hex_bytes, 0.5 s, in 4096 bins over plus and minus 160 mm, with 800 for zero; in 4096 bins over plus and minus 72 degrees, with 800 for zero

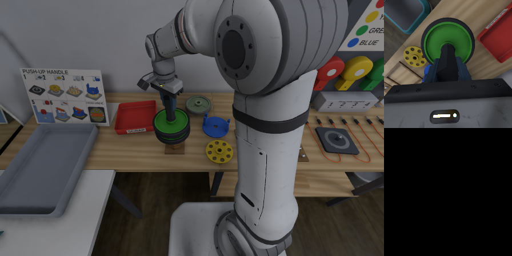R -88 450 478, 0 100 1, -81 0 58, 32. Base. Camera 742, 0 78 63, 100 0 0

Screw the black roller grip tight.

8057FF8057F0802E68FFF800800800
